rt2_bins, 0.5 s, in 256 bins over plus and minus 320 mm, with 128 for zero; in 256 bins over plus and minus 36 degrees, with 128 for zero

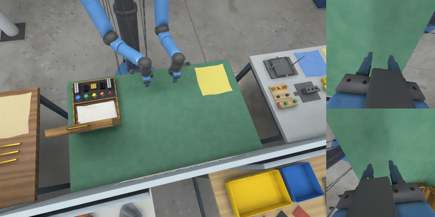R 471 59 108, 0 1 -100, 100 1 0, 47. L 467 258 107, 0 0 -100, -100 -1 0, 47. Base. Camera 1043 -12 1166, -32 13 -94, 20 98 7

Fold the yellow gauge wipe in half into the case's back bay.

0 128 128 128 128 128 128 129 128 128 128 128 128 128 128 128 178 128
